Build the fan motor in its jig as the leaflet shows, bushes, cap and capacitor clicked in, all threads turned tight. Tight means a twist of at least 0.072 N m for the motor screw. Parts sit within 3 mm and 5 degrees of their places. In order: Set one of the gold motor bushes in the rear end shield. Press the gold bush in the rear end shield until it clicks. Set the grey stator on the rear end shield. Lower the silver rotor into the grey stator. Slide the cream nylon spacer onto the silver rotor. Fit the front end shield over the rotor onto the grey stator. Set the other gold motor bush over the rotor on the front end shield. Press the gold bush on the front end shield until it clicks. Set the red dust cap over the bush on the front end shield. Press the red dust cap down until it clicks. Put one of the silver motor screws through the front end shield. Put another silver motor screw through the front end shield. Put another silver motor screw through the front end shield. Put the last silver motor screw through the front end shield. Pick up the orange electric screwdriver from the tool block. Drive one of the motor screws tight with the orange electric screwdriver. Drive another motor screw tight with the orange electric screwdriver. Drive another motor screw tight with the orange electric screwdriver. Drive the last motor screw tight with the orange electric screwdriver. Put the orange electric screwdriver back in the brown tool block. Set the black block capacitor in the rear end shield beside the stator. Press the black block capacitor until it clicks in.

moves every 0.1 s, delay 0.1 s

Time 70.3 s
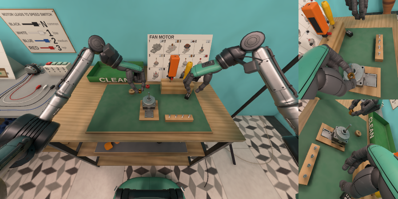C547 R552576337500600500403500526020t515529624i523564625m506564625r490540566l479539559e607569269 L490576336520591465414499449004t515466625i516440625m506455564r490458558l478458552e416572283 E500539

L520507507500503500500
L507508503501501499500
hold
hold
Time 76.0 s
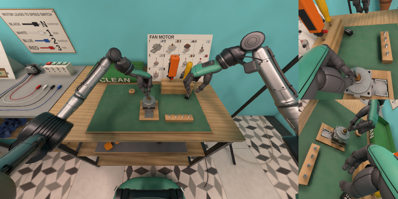C547 R552576337500600500403500526020t515529624i523564625m506564625r490540566l479539559e607569269 L499588343519591464411500454000t515460624i517449625m507457572r490460564l478461558e424574286 E500539

L503510494r500499498l500499498
L503512494m500500498r500499498
L503515493t501492498i501508497m500499498r500499498l500500499
L503519492m500500497r500499498l500499498
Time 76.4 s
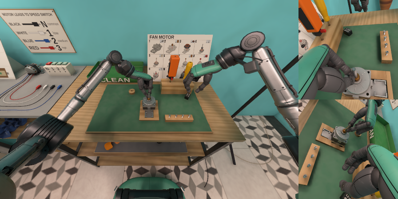C547 R552576337500600500403500526020t515529624i523564625m506564625r490540566l479539559e607569269 L500590342520591465412501453000t515459624i517450625m507457569r490459561l479460555e424575285 E500539

L503519491m500500497r500499498
Li501506498m500500498r500499498
Ll501500499
Lm500499499
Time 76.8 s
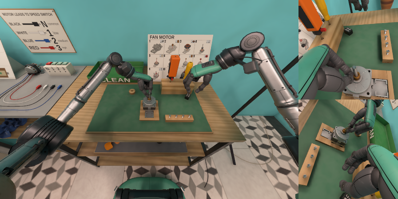C547 R552577337500600500403500526020t515529624i523564625m506564625r490540566l479539559e607569269 L500591342520592466412502453000t513455623i517449626m507456566r490458559l478459553e424576284 E500539

Lr500500499
L503510494
L501502497
L499494502
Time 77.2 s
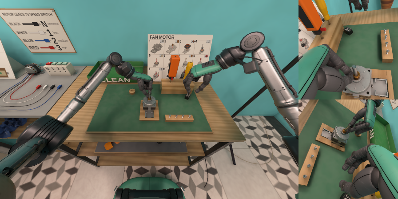C547 R552576337500600500403500526020t515529624i523564625m506564625r490540566l479539559e607569269 L500591342520592465412501453000t513455623i517448626m507455565r490458558l479459553e424576284 E500539

L497488506
L496487507
L497492504
hold
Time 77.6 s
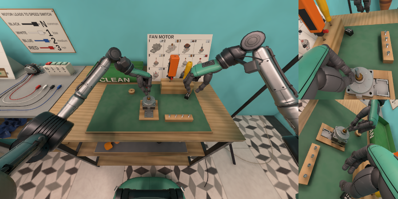C547 R552576337500600500403500526020t515529624i523564625m506564625r490540566l479539559e606569269 L498588344519591464411500454000t513457624i517449626m507455565r490458558l479459552e425573287 E500539

hold
hold
hold
L501501498t503497499i501505498
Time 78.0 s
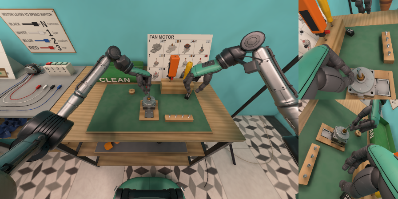C547 R552576337500600500403500526020t515529624i523564625m506564625r490540566l479539559e607569269 L498587344519591464411500454000t512458624i517449626m507455565r490458558l479459552e425573287 E500539

L501502496t503498499m500501501r500500501l500500501
L502503495i501504499m500501502r500500502
L502502495m500501502r500501502l500501502
L502503495m500500502
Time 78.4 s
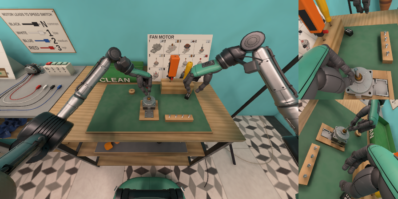C547 R552576337500600500403500526020t515529624i523564625m506564625r490540566l479539559e607569269 L499588343519591464411500454000t513458624i517448626m507456566r490458559l478459553e424574286 E500539

L502505495t502498499
L502509495
L503511495
L503513494
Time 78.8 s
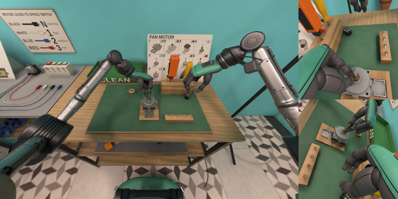C547 R552576337500600500403500526020t515529624i523564625m506564625r490540566l479539559e607569269 L500590341519591464412501453000t513459623i517449626m507456568r490459560l478460554e424575285 E500539

L503517492t502494498i501507497
L503521491m500500499r500499499l500499499
L503525489m500500498r500499498l500499498
Lt503494499
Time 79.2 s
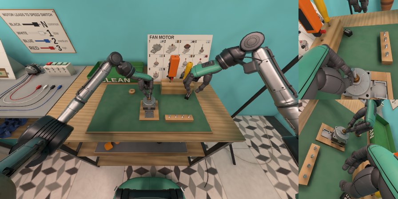C547 R552577337500600500403500526020t515529624i523564625m506564625r490540566l479539559e607569269 L501591342521592466412503453000t512459623i517451625m507456567r490458559l478459554e424576284 E500539

Li501506498m500499498
hold
hold
hold
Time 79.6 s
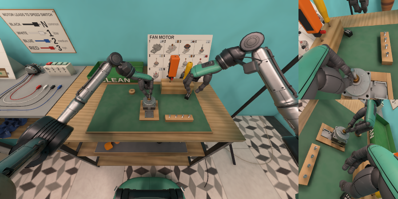C547 R552577337500600500403500526020t515529624i523564625m506564625r490540566l479539559e607569269 L501590342521592466412503452000t511459624i517451625m507455565r490458558l478459553e424576284 E500539

L500517492
L498511495
L497504499
L496497502
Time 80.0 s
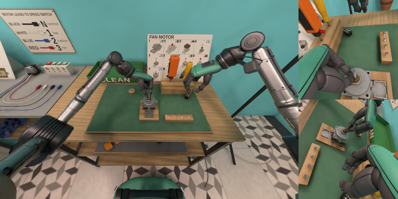C547 R552576337500600500403500526020t515529624i523564625m506564625r490540566l479539559e606569269 L500590341520591465412501453000t511458623i517451625m507455565r490458558l478459553e424576284 E500539

R500499500 L495492505t504494499r500499499
L494489506
L496492505t503495499i500505498
L499497502t503494498i500506498
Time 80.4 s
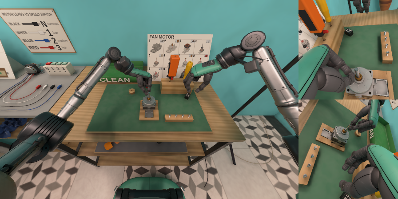C547 R552576337500600500403500526020t515529624i523564625m506564625r490540566l479539559e607569269 L499587343519591464411500454000t512458624i518451625m507455565r490457557l478459552e425574286 E500539

hold
Lt504494498
Lt504495498i501505498r500501500
Lt504495499i500503499m500501502r500501502l501500501
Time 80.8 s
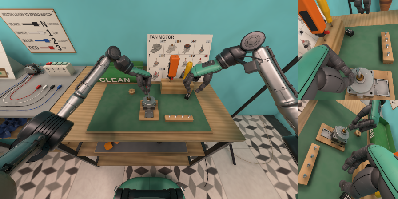C547 R552576337500600500403500526020t515529624i523564625m506564625r490540566l479539559e607569269 L498587344519591464411500454000t511459624i517451625m507455565r490457557l478459552e425573286 E500539

Lt504497500i500499500m500501504r500502504l501501503
L500501500t504497500m500501506r500501505l501501504
Lt504498500m500500505r500501504l500501504
Li500498501m500500504r500501504l500501503
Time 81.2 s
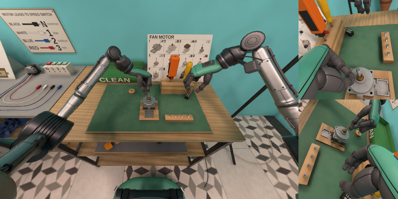C547 R552576337500600500403500526020t515529624i523564625m506564625r490540566l479539559e607569269 L498587344519591464411500454000t511460625i517451625m507456570r490459562l479460556e425573286 E500539

Lt503498500m500500503l500501502
Ll500500502
Lt503495498i501502499l500500501
Li501503499m500500499r500499499l500500499
Lt503497499i500501500m500500498
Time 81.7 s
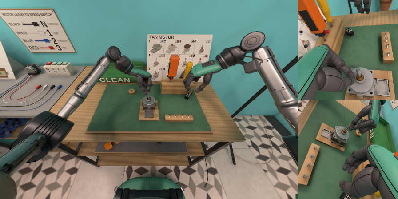C547 R552576337500600500403500526020t515529624i523564625m506564625r490540566l479539559e607569269 L499587344519591464411500454000t512460625i518449625m507456573r491460565l479461559e425573286 E500539

Lt502498499i499498500m500500499
Lt503496499i500500499l501500500
L500498500t503495499i501503499m500500499r499500499l501499499
L500491500m500500498r499500498l500499498
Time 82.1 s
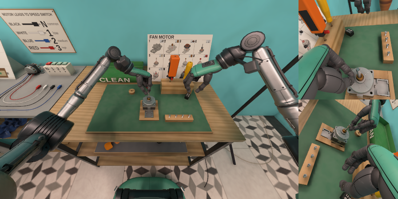C547 R552576337500600500403500526020t515529624i523564625m506564625r490540566l479539559e607569269 L499587344519591464411500454000t512459624i517449625m507456572r491459564l479461558e425573286 E500539

L500483500500499500500m500500498
L500478501t502503500i500497500m500500499l500501500
L500479504500497500500t502515501i498485502m500500502r500500502l500500502
L499490515500492500500t502523500i499476500m500500504l501501503
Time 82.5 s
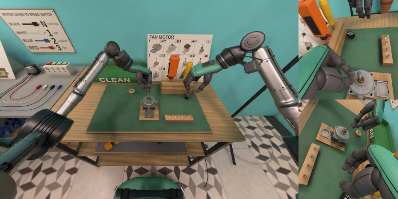C547 R552576337500600500403500526020t515529624i523564625m506564625r490540566l479539559e607569269 L498582344519591464412500453000t513459624i518448626m507456570r490459562l478460556e425571288 E500539

L499503526500487500500i498480500l500500502
L498514534500484500500i498489499r500500502
L498519536501482500500l500500501
L498522535501481500500i499500499
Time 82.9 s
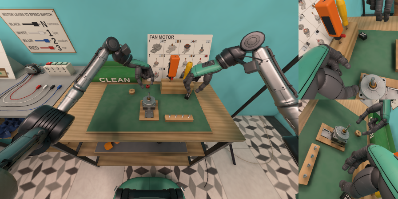C547 R552576337500600500403500526020t515529624i523564625m506564625r490540566l479539559e607569269 L498581353524591467420500440025t515481624i516425626m507456574r490459565l478461559e427569290 E500539

L499522534501481500500
L499524534501481500500t500499501
L498524534501481500500
L498526532501481500500t500499500
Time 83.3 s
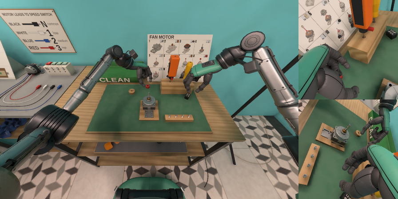C547 R552576337500600500403500526020t515529624i523564625m506564625r490540566l479539559e607569269 L498590367532591475438500421026t515482624i515425625m507456574r490459566l478461560e430570290 E500539

L499525530501481500500
L499523525501484500500
L499518519501488500500
L499510510501493500500
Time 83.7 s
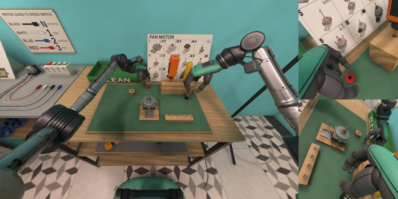C547 R552576337500600500403500526020t515529624i523564625m506564625r490540566l479539559e607569269 L498600380537591483459500409025t515481624i515425625m507456574r490459566l478461560e434570291 E500539

hold
L500500500
hold
hold
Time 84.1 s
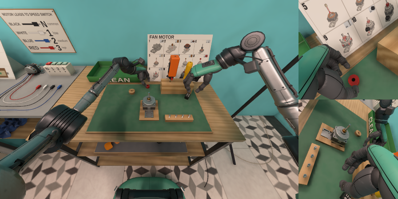C547 R552576337500600500403500526020t515529624i523564625m506564625r490540566l479539559e607569269 L498603382538591486465500406025t515481624i515425625m507456574r490459566l478461560e435571291 E500539

L501506500
L501512499499500500500
L501515499
L500513499
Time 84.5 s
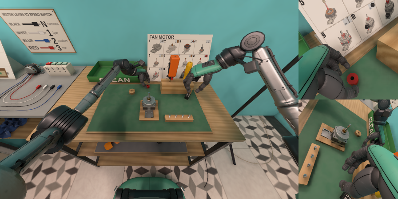C547 R552576337500600500403500526020t515529624i523564625m506564625r490540566l479539559e607569269 L498606382538591485465499406025t515481624i515425625m507456574r490459566l478461560e436571291 E500539

L500508499
hold
L500501500
Lt500496500i500504500
hold
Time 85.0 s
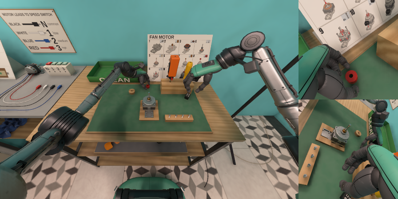C547 R552576337500600500403500526020t515529624i523564625m506564625r490540566l479539559e607569269 L498609382538591485465499406025t515481624i515425625m507456574r490459566l478461560e436572290 E500539

Li500504500
Lt500495500i500504500
Li500504500
Lt500495500i500504500
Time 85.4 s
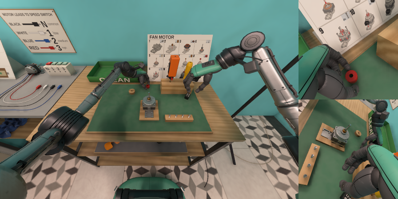C547 R552576337500600500403500526020t515529624i523564625m506564625r490540566l479539559e607569269 L498609382538591485465499406022t515480624i515430625m507456574r490459566l478461560e436572290 E500539

Lt500494500i500504500
Lt500494500i500504500
Lt499493499i500505500
Lt499492499i500505500
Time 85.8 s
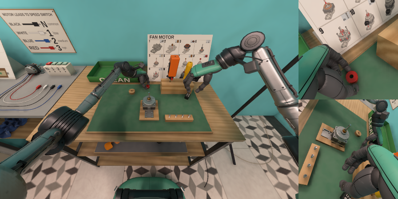C547 R552576337500600500403500526020t515529624i523564625m506564625r490540566l479539559e607569269 L498609382538591485465499406017t516478625i515434625m507456574r490459566l478461560e436572290 E500539

Lt499493499i500505500
Lt499495499i500503499
Lt500491498i501507498m500500497r500500498l501500498
Lr500500497
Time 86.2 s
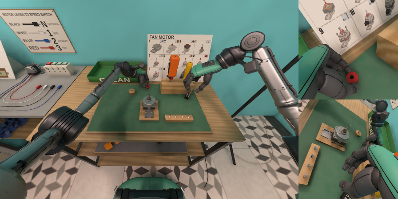C547 R552576337500600500403500526020t515529624i523564625m506564625r490540566l479539559e607569269 L498609382538591485465499406014t516476625i515437626m507456574r490459566l478461560e436572290 E500539

Lt500489498i501507498m500500497l501499497
Lm500500497r500500497
Lm500500497r500500497l501500498
Lm500500497l500500498
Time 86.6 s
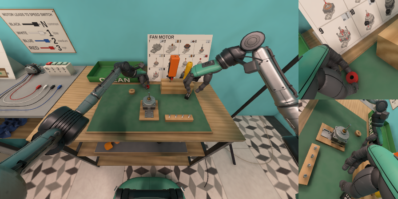C547 R552576337500600500403500526020t515529624i523564625m506564625r490540566l479539559e607569269 L498609382538591485465499406013t516475625i515438625m507456570r490459563l479460557e436572290 E500539

Lm500500497r500500497l500500498
L500500500
L501492500m500500497r500499498l500499498
L501481499501502500500
L501470492501508500500t500493499i501505499r500499499e492489505
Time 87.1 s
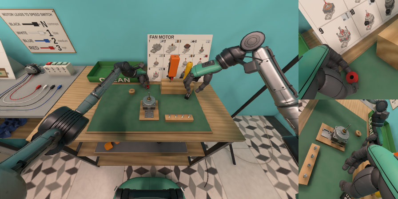C547 R552576337500600500403500526020t515529624i523564625m506564625r490540566l479539559e607569269 L498608382538591485465499406012t515474625i515438625m507456566r490459559l478460554e436572290 E500539

L501465484500514500500t501494499i501505499m499500501r500499500e490488505
L502464473499517500500m499500502r500500501l501500501
L504466466499519500500m500500503
L504470461499520501500r500500501
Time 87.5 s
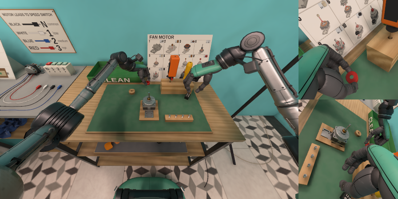C547 R552576337500600500403500526020t515529624i523564625m506564625r490540566l479539559e607569269 L499595376535591480450500413013t516474625i516437626m506456566r490458559l479459553e433569292 E500539

L504472458499521500500t500493498i500507498
L504475456499521500500t500492498i501508498m500500499
L504477455499520500500t500491498m500500498r500500499l500500499
L505479454499520500500r500499498
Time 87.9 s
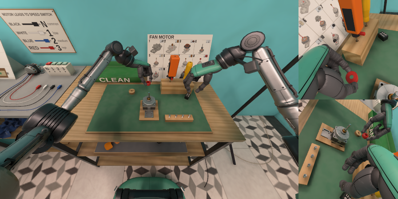C547 R552576337500600500403500526020t515529624i523564625m506564625r490540566l479539559e607569269 L500584360528592471429500430012t515474625i515437626m507456567r490458560l479459554e428569290 E500539

L505483456499519500500m500500498
L503493466499515500500t501492498
L502502477499510500500
L501504488499505500500
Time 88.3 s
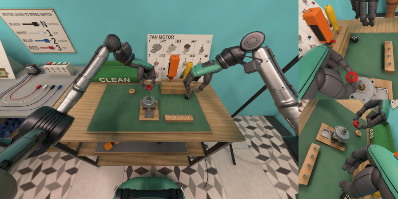C547 R552576337500600500403500526020t515529624i523564625m506564625r490540566l479539559e607569269 L501577344520592466415500448012t515474625i516437626m507456565r490458558l479459553e426570289 E500539

L500502496499502500500t501494499i501506498
Lt501495499m500500502r500501501l500500501
Lr500501502
Li500505499m500500502
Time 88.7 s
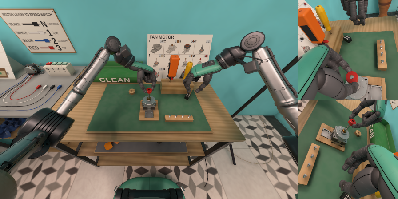C547 R552576337500600500403500526020t515529624i523564625m506564625r490540566l479539559e607569269 L501578340518591464411499454013t516474625i516437625m507456565r490458558l478459553e425571288 E500539

L500502500m500500502l501500501
L500505500499500501500
L500511501
L500516501
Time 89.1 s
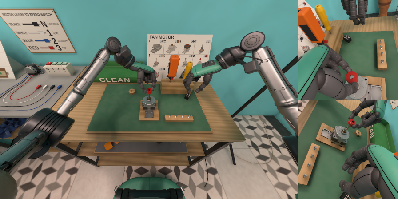C547 R552576337500600500403500526020t515529624i523564625m506564625r490540566l479539559e607569269 L501579340518591463411498454013t516474625i515437626m507456568r490458560l479459554e426571288 E500539

L500520500
L499522499
L499520499
L500514500
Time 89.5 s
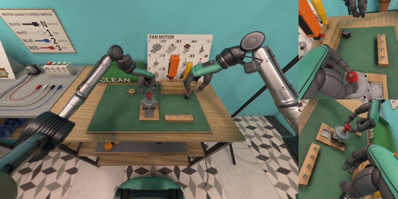C547 R552576337500600500403500526020t515529624i523564625m506564625r490540566l479539559e607569269 L501585340517591463411498454013t516474625i515437626m507456568r490458560l479459554e425574286 E500539

L500508500t500497499i500503499
Lt500499500i500501500
Lt500501500i500499500
Lt500502500i500498500
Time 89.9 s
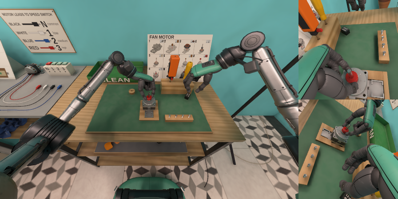C547 R552576337500600500403500526020t515529624i523564625m506564625r490540566l479539559e607569269 L501591340517591463411498454013t516475624i515437626m507456568r490458560l479459554e425576285 E500539

Lt500502500i500497500
Lt500503500i500497500
Lt500504500i500493500m500500502r500500502l500500502
Lt500502500m500501503r500502503l500502503
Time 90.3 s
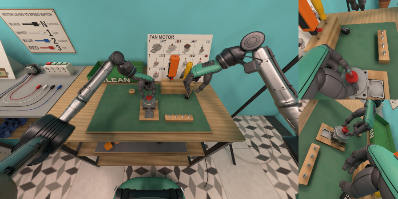C547 R552576337500600500403500526020t515529624i523564625m506564625r490540566l479539559e607569269 L501591340517591463411498454017t516477625i515434626m507456568r490458560l479459554e425576285 E500539

Lm500501504r500501504l500501504
Li500499500m499500504r500501503l500501503
Lt499499500
Lr500500502
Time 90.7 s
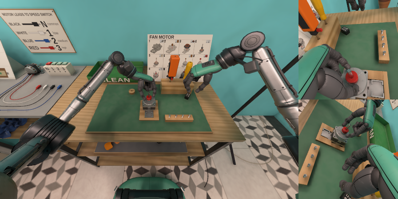C547 R552576337500600500403500526020t515529624i523564625m506564625r490540566l479539559e607569269 L501591340517591463411498454022t516479625i515428626m507457572r490460564l479461558e425576285 E500539

hold
Lm500500501
hold
L500498500
L499493499
L498488500501500499500
